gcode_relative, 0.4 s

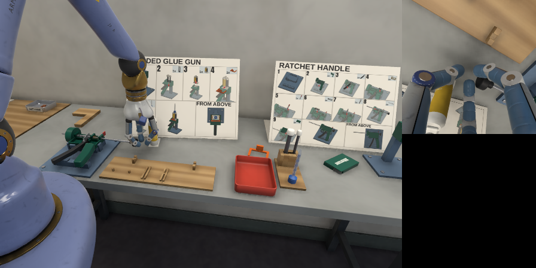R 429 -155 40, 0 0 -100, 19 98 0, 16, tips 0 -16 147, 14 8 147, -14 8 147. Base. Camera -222 -314 443, 86 -5 -50, -4 -100 2

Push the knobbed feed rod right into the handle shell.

G91 G1 X5.8 Y23.0 Z-11.5 A0.1 B0.0 C-0.5 S16.5
